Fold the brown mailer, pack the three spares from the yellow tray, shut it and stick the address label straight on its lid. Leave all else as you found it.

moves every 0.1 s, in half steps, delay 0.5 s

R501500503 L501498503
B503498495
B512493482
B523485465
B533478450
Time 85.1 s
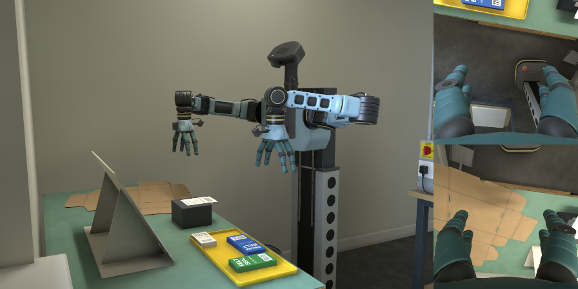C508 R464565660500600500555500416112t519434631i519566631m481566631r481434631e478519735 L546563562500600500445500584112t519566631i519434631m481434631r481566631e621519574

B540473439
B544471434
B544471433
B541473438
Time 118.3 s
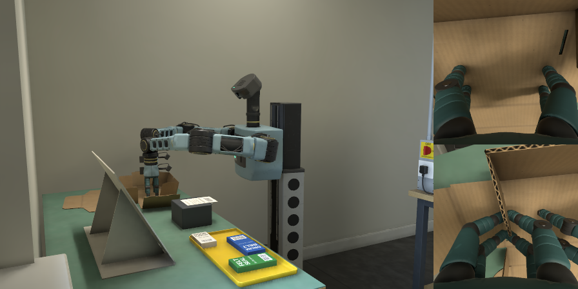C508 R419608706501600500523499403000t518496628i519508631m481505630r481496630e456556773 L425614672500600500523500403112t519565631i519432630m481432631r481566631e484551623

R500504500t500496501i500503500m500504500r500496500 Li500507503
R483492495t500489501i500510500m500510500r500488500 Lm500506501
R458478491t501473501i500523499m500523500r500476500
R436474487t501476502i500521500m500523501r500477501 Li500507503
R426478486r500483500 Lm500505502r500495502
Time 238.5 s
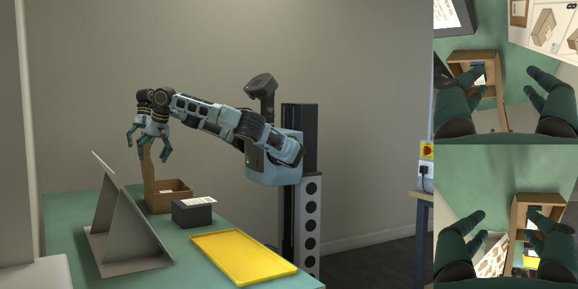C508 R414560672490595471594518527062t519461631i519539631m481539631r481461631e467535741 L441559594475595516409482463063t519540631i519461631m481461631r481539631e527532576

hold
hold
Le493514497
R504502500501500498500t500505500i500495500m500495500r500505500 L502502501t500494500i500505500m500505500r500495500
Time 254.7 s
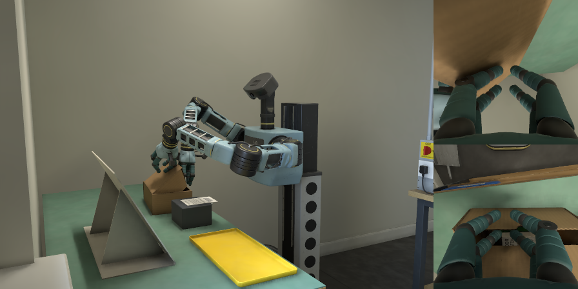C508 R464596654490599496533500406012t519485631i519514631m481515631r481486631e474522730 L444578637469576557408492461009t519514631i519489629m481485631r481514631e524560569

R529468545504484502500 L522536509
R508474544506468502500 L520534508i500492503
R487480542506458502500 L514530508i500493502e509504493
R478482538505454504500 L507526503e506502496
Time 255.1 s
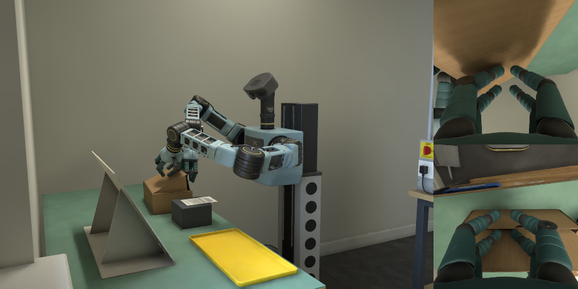C508 R468592655490599496533500406012t519485631i519514631m481515631r481486631e476520733 L448583638469576557408492461009t519514631i519489630m481485631r481514631e527562566

R475482535507452505500 L504518502e500504500
R472478532507452505500
R471476527507452505500
R467474523506454507500 L502500501i500496501
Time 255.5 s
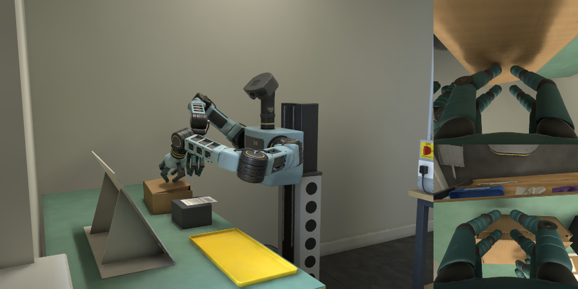C508 R473587662489599497543502410012t519485631i519514631m481515631r481486631e477519741 L451589639469576557408492461013t519514631i519485631m481485631r481514631e529564565

R466474519506454507500e499506517 L502484496i500497501
R466474514506454507500e499504513 L506466490497500501500
R466472510507452505500 L515450469486498503500i500501500
R465472505507452505500 L529450451472496504500i500503499
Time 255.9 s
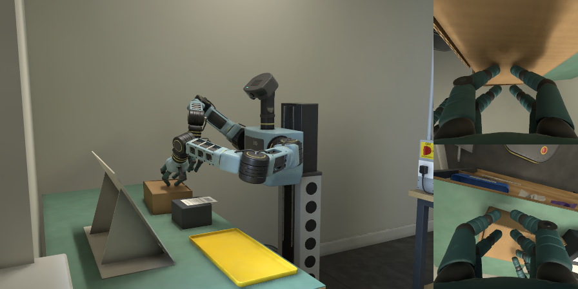C508 R468584668488599496567506426012t519485631i519514631m481515631r481486631e477522747 L452591639469576557408492461014t519514631i519484632m481485631r481514631e530565564

R464472503506452507500 L539454438461494505500
R461472495506454507500 L544462431458492507500i500503499
R451476477506456507500 L549468429456492506500
R441480458507458505500 L552476431456492506500
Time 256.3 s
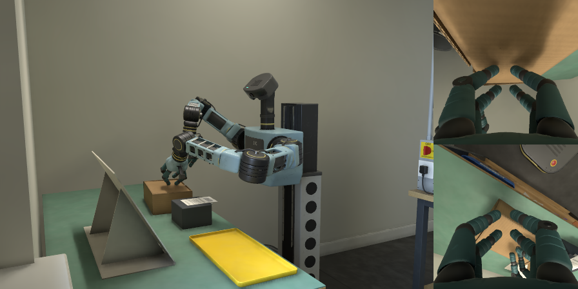C508 R462579671485599495585510448012t519485631i519514631m481515631r481486631e477523750 L452588638469577556408492461017t519514631i519482632m481485631r481514631e531562564

R438484442507458505500 L557482431455492505500
R438488431506460507500 L560486434456492506500
R444490427504462506500 L562490435456492506500
R451494425504462506500 L564492435456492506500
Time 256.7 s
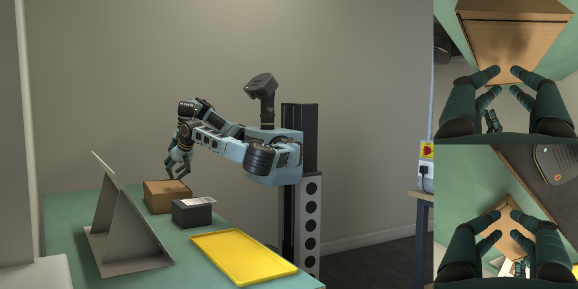C508 R455574671484599495596514474012t519485631i519514631m481515631r481486631e475524749 L458581627464585538410480460014t519514631i519485631m481485631r481514631e536555561

R457496426504464506500 L565496436455492505500
R462498426503464508500 L561498441457494504500
R467500428503468508500 L545500460469496502500
R474502433504470506500
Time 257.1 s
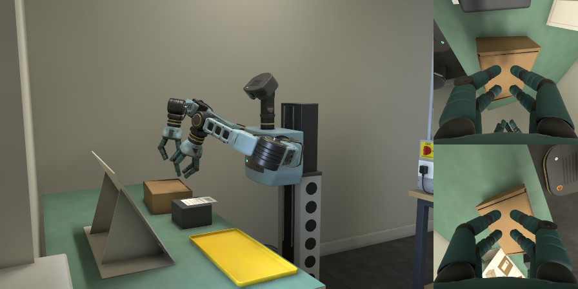C508 R444572661483598495599517499012t519485631i519514631m481515631r481486631e472525736 L467578615459590513413466463013t519514631i519485631m481485631r481514631e544551558

R484502454502480505500 L509500495
hold
hold
R502498501
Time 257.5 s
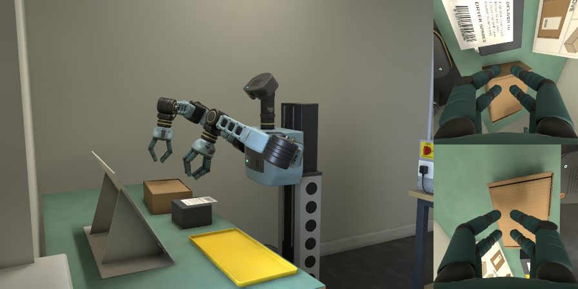C508 R436571649482598494596519521012t519485631i519514631m481515631r481486631e471528722 L478578603456589489416454469013t519514631i519485631m481485631r481514631e552550555

hold
hold
hold
hold
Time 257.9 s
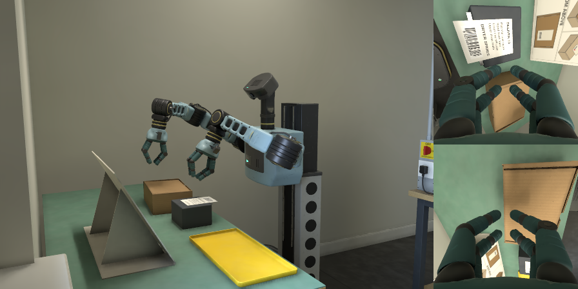C508 R433572641481598494592520532012t519485631i519514631m481515631r481486631e472529715 L479578601456588485417453471013t519514631i519485631m481485631r481514631e552550555

Re500494500 Le502492501
L501500503
R501500503e497490501 Le503488499
Re497490501 Le503488499
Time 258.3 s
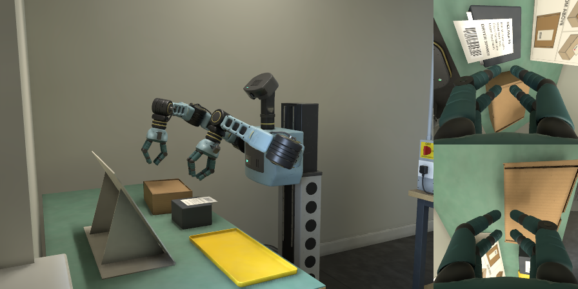C508 R433572641480598493592521532012t519485631i519514631m481515631r481486631e472529715 L479578601456588485417453471013t519514631i519485631m481485631r481514631e552550555

Re495486502 Le503486499
Re495484502 Le503486499
Re492482503 Le502482496
Re492480503 Le503480497
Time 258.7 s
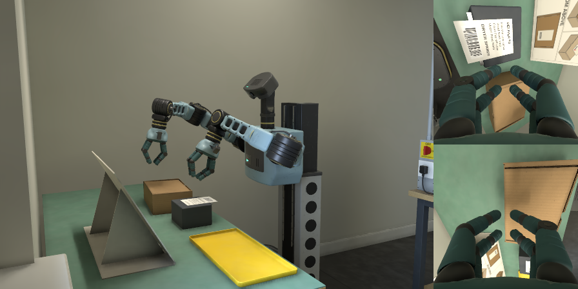C508 R433572641480598493592521532012t519485631i519514631m481515631r481486631e472528715 L479578601456588484417453471013t519514631i519485631m481485631r481514631e553549555

Re492478503 Le503478497
Re492476503 Le503476497
Re492474503 Le503474497
Re490474502 Le503472497
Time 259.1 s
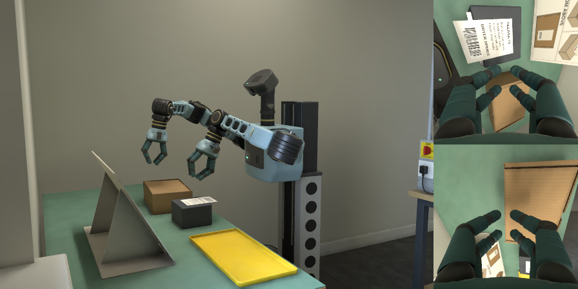C508 R433572641480598493592521532012t519485631i519514631m481515631r481486631e471525716 L479578601456588484417453471013t519514631i519485631m481485631r481514631e553546555

Re490472502 Le503470497
Re491470501 L501500503e503468499
Re491470501 Le503468499
Re491470501 Le501466498
